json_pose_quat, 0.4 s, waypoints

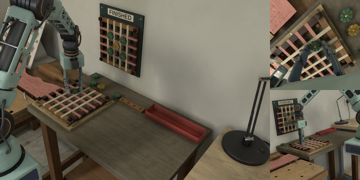R 493 203 52, 0 1 -100, 92 -39 0, 47. Base. Camera -151 -636 725, 67 50 -55, 62 -78 5
{"arm": {"position": [0.493, 0.203, 0.052], "rotation": [0.004, -0.835, -0.551, -0.004], "gripper": 0.047}, "base": [0.000, 0.000, 0.000]}

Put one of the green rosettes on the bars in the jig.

{"arm": {"position": [0.500, 0.202, 0.072], "gripper": 0.048}}
